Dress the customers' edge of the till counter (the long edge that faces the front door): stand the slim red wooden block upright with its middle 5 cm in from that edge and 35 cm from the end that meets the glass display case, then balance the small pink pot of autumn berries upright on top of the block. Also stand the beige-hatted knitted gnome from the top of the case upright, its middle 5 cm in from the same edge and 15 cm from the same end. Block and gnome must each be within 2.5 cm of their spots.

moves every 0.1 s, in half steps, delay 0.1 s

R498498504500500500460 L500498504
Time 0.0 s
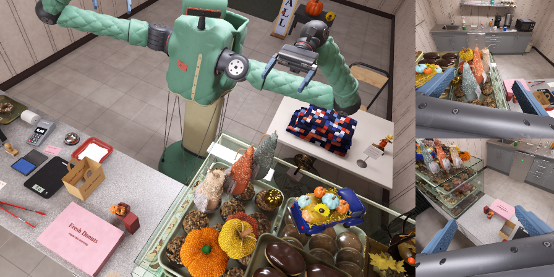C550 R427631504517552416407481469110e326681584 L571625409447535423422516561110e686693478

R502512492500502500460
R506534470500506498460 L498496506
R510556450502510496500
R512570436502514496474
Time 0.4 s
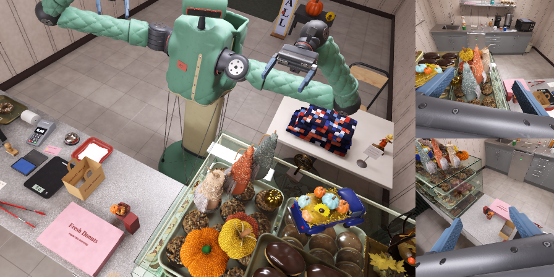C550 R428638498515553416405483473070e326683581 L571625409447535423422516561110e686693478

R514576430502514498500
R514580428502514498500 L500498504
R514580430502516496500
R514578432502516496500
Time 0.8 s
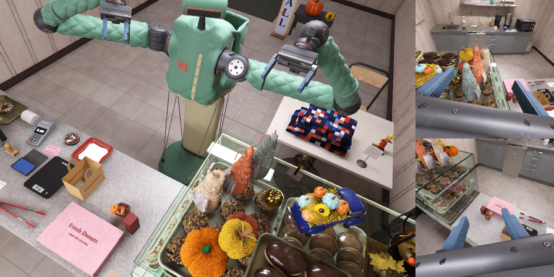C550 R431655482507554416403485483063e327687570 L571625408447536423422516561110e686693478

R514580430502516496500e510528436
R512578430502514496500
R514580430500514496500
R514582428500516498500
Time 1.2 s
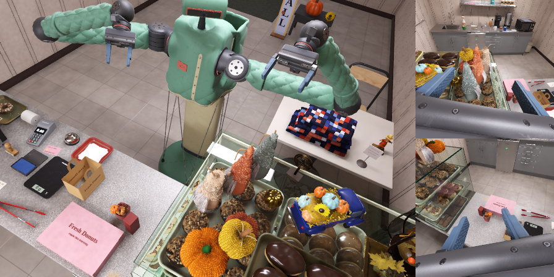C550 R434672467499555417401488493063e329693556 L571625409447535423422516561110e686693478

R514582428502516498500
R514580430502514496500
R514580432502514496500e526542434
R514580436502516496500e524538438
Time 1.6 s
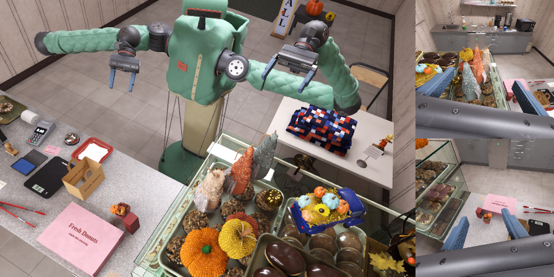C550 R438690451491557418401491504063e334702542 L571625408447536423422516561110e686693478

R514582436502516496500
R512586434502516496500
R512584436502514498500 L498496504
R512588436502514498500
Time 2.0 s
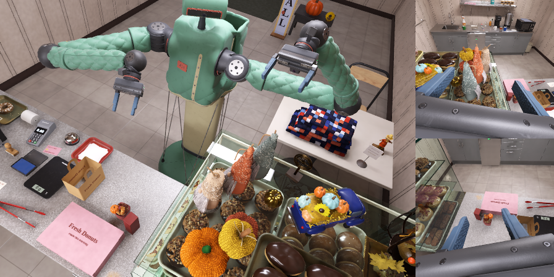C550 R441708436484559421401493515063e340711530 L571625409447535423422516561110e686693478

R512588438502514496500
R512590440502516496500e538552448
R512590440500516496500e538550452
R514590440500516496500e538552454
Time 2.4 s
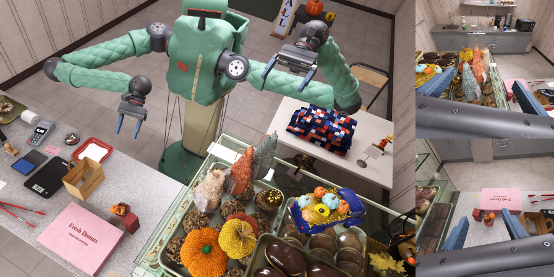C550 R444727423477560424403495526063e347722520 L571625409447536423422516561110e686692479

R512590442502514496500
R512588442502514498500
R512592442502514498500
R512588444502514496500
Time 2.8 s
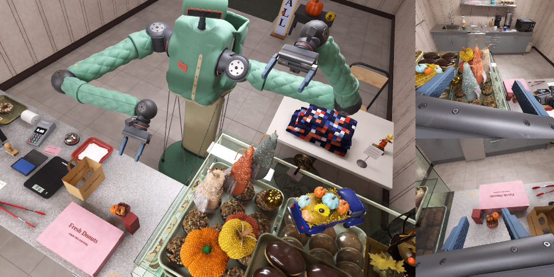C550 R447747410470562428407496535063e356733512 L571625409447536423422516561110e686692479

R512590442502516496500e548548460
R512590442500516496500e550546460
R514588442500514496500e548520456
R512590442502514496500e548504452
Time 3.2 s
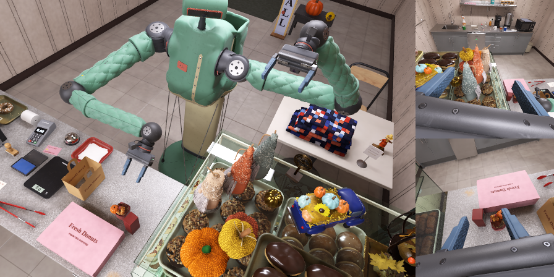C550 R450767397464564432411498546063e365741504 L571625409447536423422516561110e686692479

R510582442502514496500e550502452
R512584448502514496500e552500452
R510576452502512498500e552506456
R510566458502510498500e550508460
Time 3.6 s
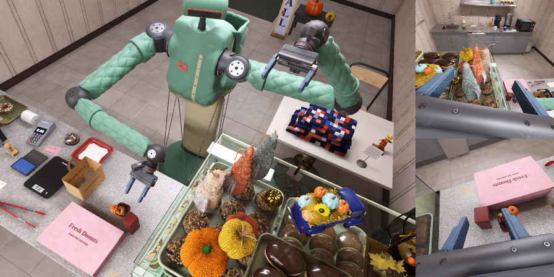C550 R452784385459566437416499554063e374740496 L571625409447536423422516561110e686691479

R508556468502510496500e542496464
R506540474500508496500e536488468
R502522484
R502510496
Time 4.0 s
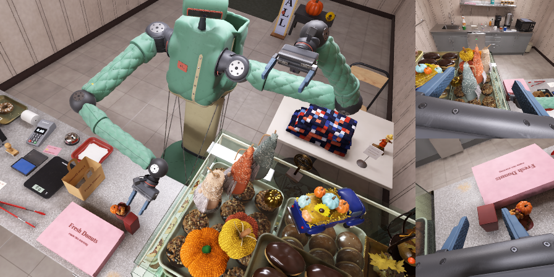C550 R454794378456567440419500559063e380739491 L571625409447536423422516561110e686691479

R498500502500500500500
hold
hold
R500496502
hold
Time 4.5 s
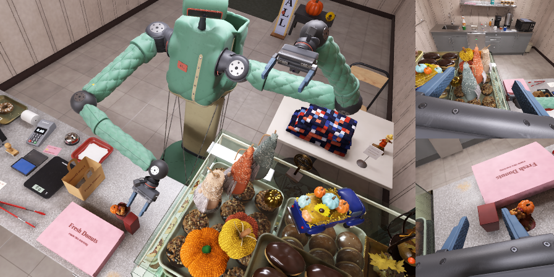C550 R454794378456567440419500559063e380740491 L571625409447535423422516561110e686691479

R500492504
hold
hold
hold
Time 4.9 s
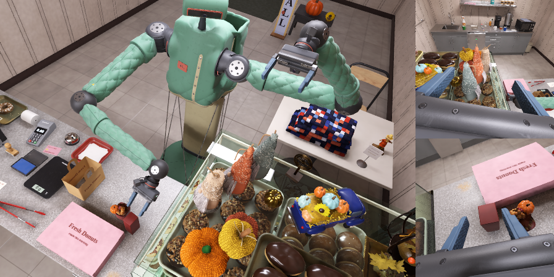C550 R454794378456567440419500559063e380739491 L571625409447535423422516561110e686691479

hold
R496526502
R490556498e514524498
R482574488e516500488
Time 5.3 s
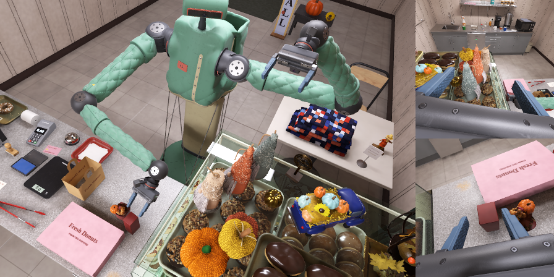C550 R453800378456567440419500559063e381742491 L571625409447535423422516561110e686691479

R476570476e520498484
R474558472e522512488
R474548472
R478526476
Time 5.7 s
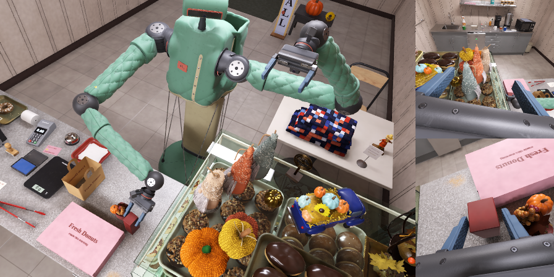C550 R448813372456567440419500559063e383742489 L571625409447536423422516561110e686691479

R484518484
R492508492
hold
hold
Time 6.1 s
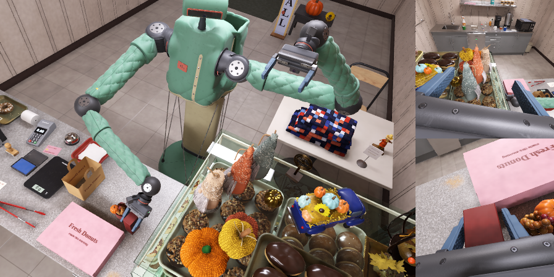C550 R446816369456567440419500559063e384744489 L571625409447535423422516561110e686691479

hold
hold
hold
R498498504
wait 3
R500496504498500500460
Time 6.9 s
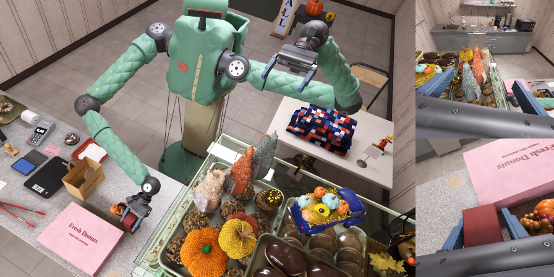C550 R446816370456567440419500559063e384744489 L571625409447536423422516561110e686691479

R500496504498500500460
R500498504500500500460
R500496502500500500460
R500496502500500500490
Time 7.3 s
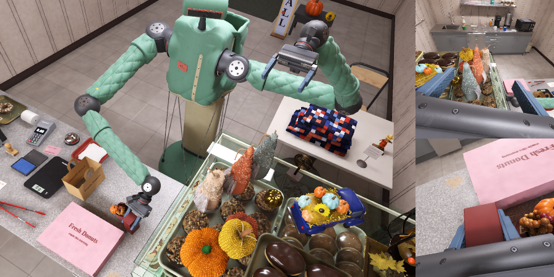C550 R446816370456567440419500559046e384744490 L571625409447535423422516561110e686691479

R500496502500500500490
R498496502500500500490
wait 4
R500472506
R500446510
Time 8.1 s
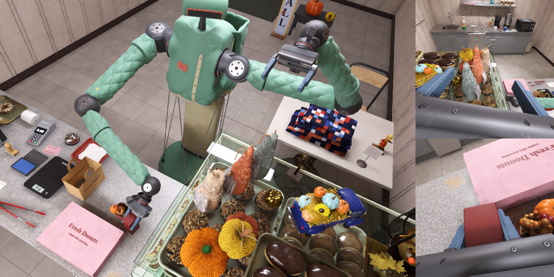C550 R446815370456567440419500559046e383743490 L571625409447536423422516561110e686691479

R500424522
R504416538e478460504
R506424566500496500500e466460514
R505442590500494500500
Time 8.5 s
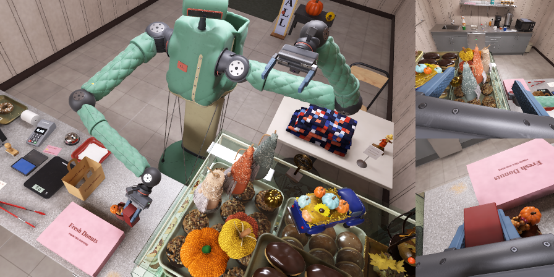C550 R446799377457567439419500558046e376735492 L571625409447535423422516561110e686692479

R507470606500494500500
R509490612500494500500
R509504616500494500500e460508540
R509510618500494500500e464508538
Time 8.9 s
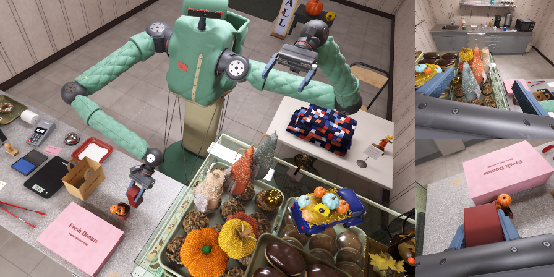C550 R448796400460566437416501554046e366734501 L571625409447535423422516561110e686692479

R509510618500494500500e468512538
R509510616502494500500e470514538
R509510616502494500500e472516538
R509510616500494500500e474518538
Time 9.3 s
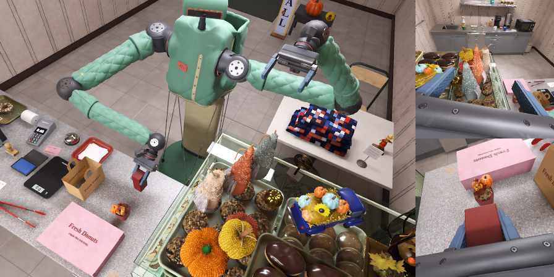C550 R450798423463567435413500550042e358736510 L571625409447535423422516561110e686692479

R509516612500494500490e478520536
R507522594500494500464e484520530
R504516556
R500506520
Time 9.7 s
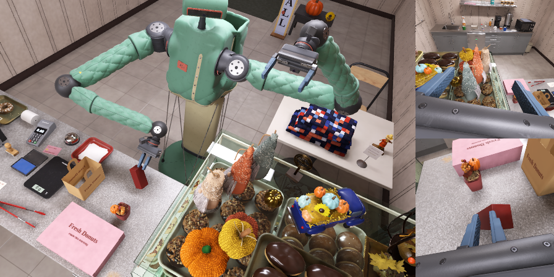C550 R452801441466566434412501547000e354739517 L571625409447535423422516561110e686692479

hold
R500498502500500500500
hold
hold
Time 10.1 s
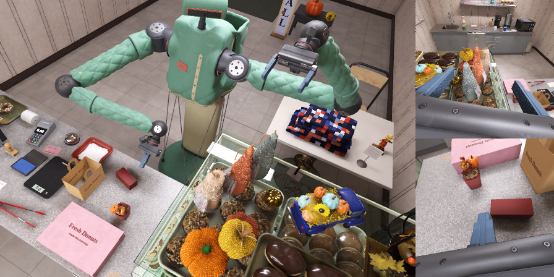C550 R452801441466566434412501547000e354739517 L571625408447536423422516561110e686692479

hold
R496498502500506494540
R492502502502512488540
R490506502504516480540
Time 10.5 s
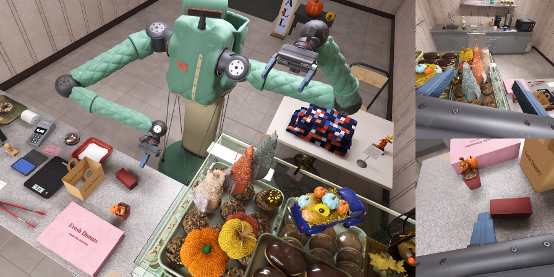C550 R451802441466568436414504550002e353741518 L571625409447535423422516561110e686692479

R488508502504520476540
R486508502504524474540
R486508502504524472540
R486508500504526472526e494524522
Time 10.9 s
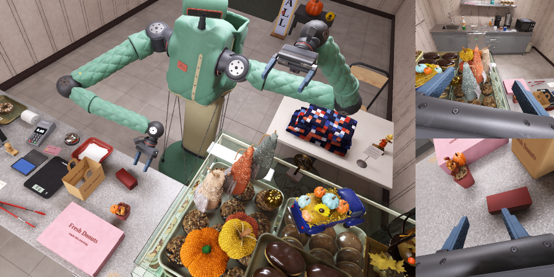C550 R448804441469576443424517563082e351746524 L571625409447536423422516561110e686692479

R486508500506526470500e494522522
R488508500506524472500e496524522
R488508502504524472500e496524524
R486508502504526472500
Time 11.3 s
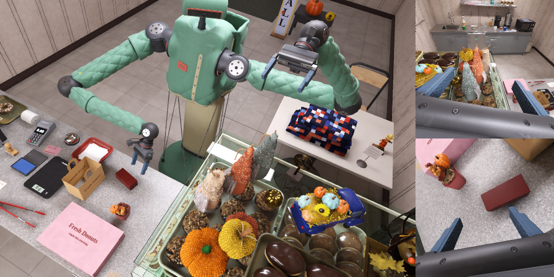C550 R446806441476584452442528577089e350751530 L571625409447535423422516561110e686692479

R488506502504526472500
R488508502506526472500
R488506500504524472500
R488506500504524472500
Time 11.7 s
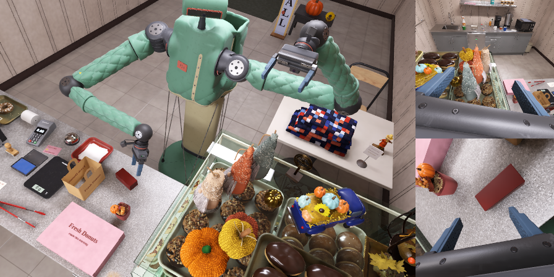C550 R443808440486590459464534587089e348756536 L571625409447535423422516561110e686692479

R488506500504524472500
R490506500504526470500e496518524
R488506500506526470500
R488506498506526472500
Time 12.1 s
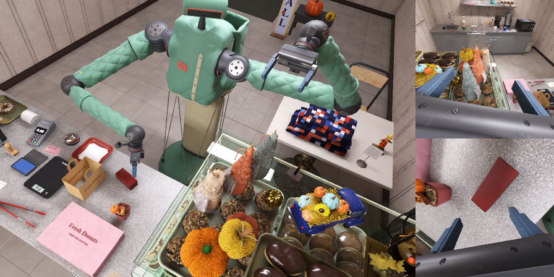C550 R441810440498593464488535593089e347760542 L571625409447535423422516561110e686692479

R488506498504524472500
R490506500504524472500
R488504500504526472500
R490504498504526470500
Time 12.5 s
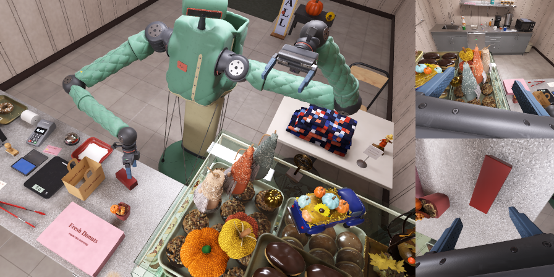C550 R439811439510594467512532594089e346764549 L571625409447535423422516561110e686692479

R490506498504524472500
R490508498504524472500
R492506500504524472500e502516524
R492504500504526472500
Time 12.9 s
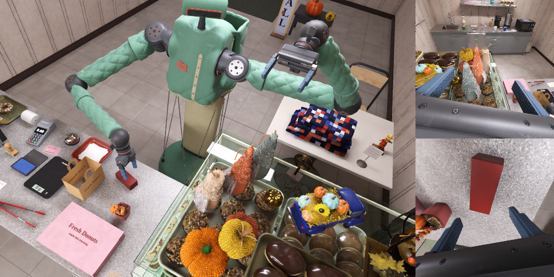C550 R437813438523592467534524591089e346769555 L571625409447535423422516561110e686692478

R492506498506526470500
R494508498506524470500
R494506498504524472500
R494506500504526472500
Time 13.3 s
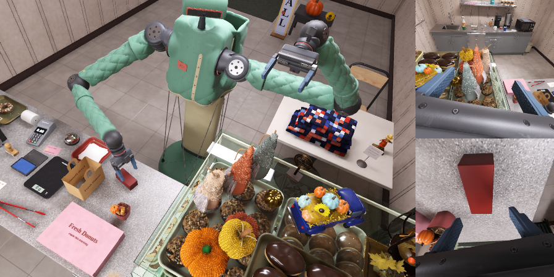C550 R436815437536587466554511584089e346773561 L571625409447535423422516561110e686693478

R492510498504524474500
R488528498504518480500
R484546496502508490500
R488558498500504496500e510518506
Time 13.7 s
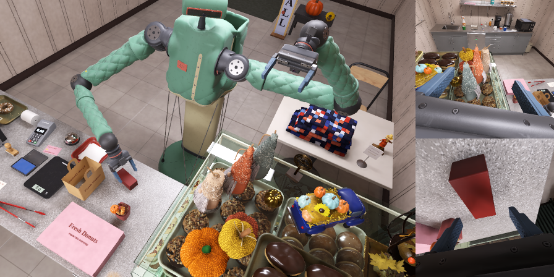C550 R434821436543582463565500576089e348778567 L571625409447535423422516561110e686693478

R494554500
R498542504
R500528504
R500512502
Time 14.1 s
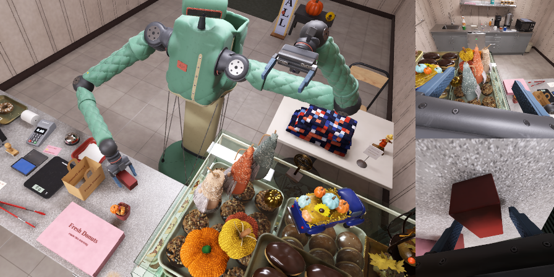C550 R433831436543582463566500576089e349780568 L571625409447536423422516561110e686693478

hold
R498498502
hold
hold
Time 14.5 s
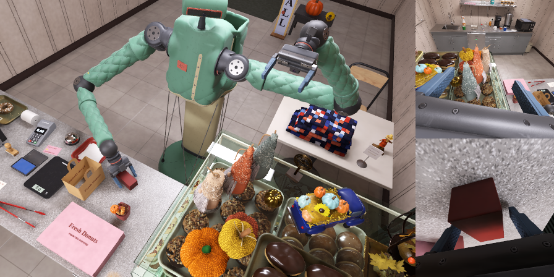C550 R433831436543582463566500575089e350781568 L571625409447535423422516561110e686693478

hold
R500496502500500500460
R500496502500500500460
R500496502500500500460
R500498504500500500460
R500498502498500500460
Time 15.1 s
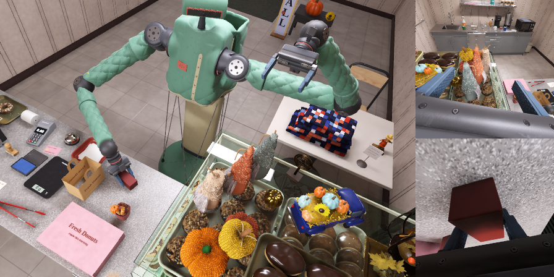C550 R433831436543582463566500575052e350781568 L571625409447535423422516561110e686693478

R500498502498500500490
R498498502500500500490
R498498502500500500490
hold
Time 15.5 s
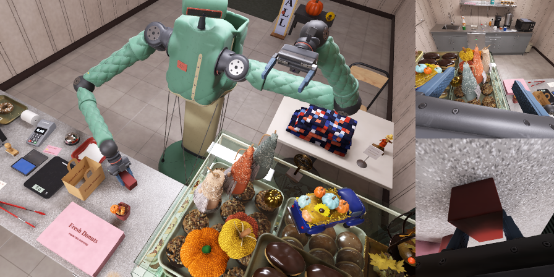C550 R433831436543582463565500576052e350781568 L571625409447535423422516561110e686693478

hold
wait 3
R502478504
R504458504500498502500
R502456504498492510500
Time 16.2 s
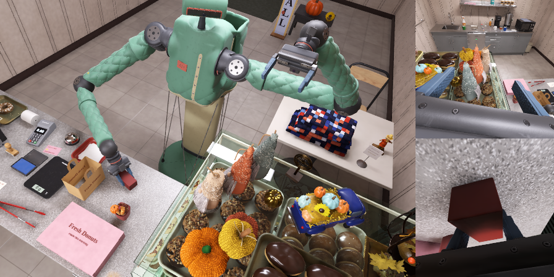C550 R433829436543582462566500575052e349780568 L571625409447536423422516561110e686693478

R502468506498486518500
R502476508498482524500
R502476508498478528500
R502478510498478532500e494472458
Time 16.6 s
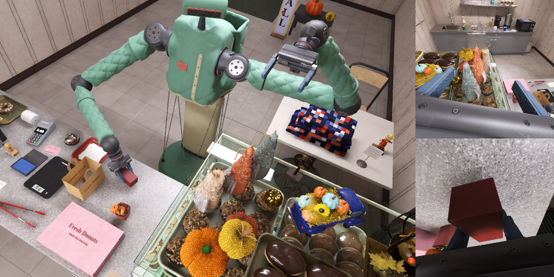C550 R434823437535587465557510582052e347775563 L571625409447535423422516561110e686693478

R502478510498478532500e496472456
R506480510498478530500e498476458
R508480510498476532500e502478458
R510482512498478532500e504480458
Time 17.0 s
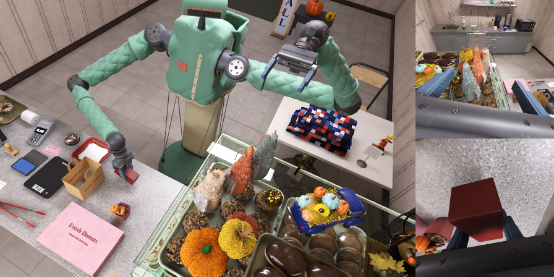C550 R435819439520593468539522589052e346769555 L571625409447536423422516561110e686693478

R512482512498478530500e504480458
R512488512498478530500
R510488512496478530500
R510490512496478532500
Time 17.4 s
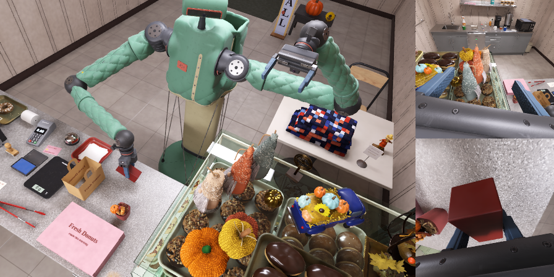C550 R437817441504595468518531594052e347766548 L571625409447535423422516561110e686692478

R508492512498478532500
R510492510498478530500
R510492508498478530500
R510494510498478530500e512482458
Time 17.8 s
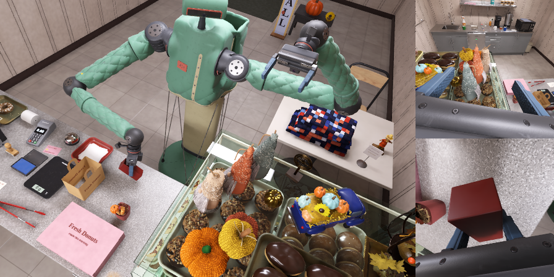C550 R439815442488593465495534594052e349763541 L571625409447535423422516561110e686692478

R510494512498478532500e512480458
R512494512498478532500e514484458
R514494510498478530500e516486458
R514496512496478530500e516486460
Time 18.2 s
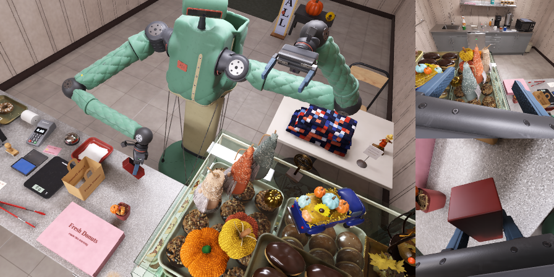C550 R441815444473588461472532591052e351759533 L571625409447535423422516561110e686692478

R516494512496478530500
R516496512498478532500
R516494510498478532500e516464446
R516496510498478530500e518440434
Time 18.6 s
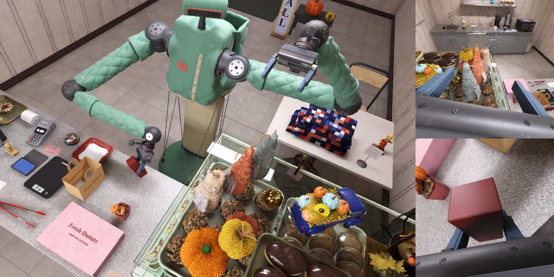C550 R445815446461580453451525584052e354754525 L571625409447535423422516561110e686692479

R514494510498478530500e520428428
R512496510498478530500e526428428
R512496508498478532500e531426426
R510496506498480530500e539426426
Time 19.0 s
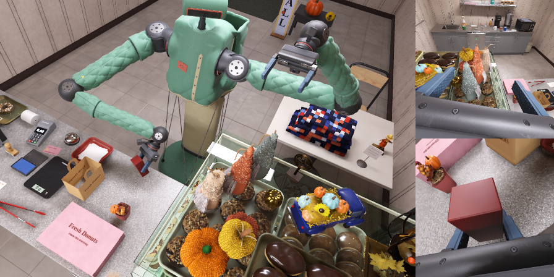C550 R448814447453569445434514574052e359739511 L571625409447536423422516561110e686692479

R510498506498480528500e542428428
R510500508498484522500e544438436
R510504508500488516500e538464454
R512512510500494510500
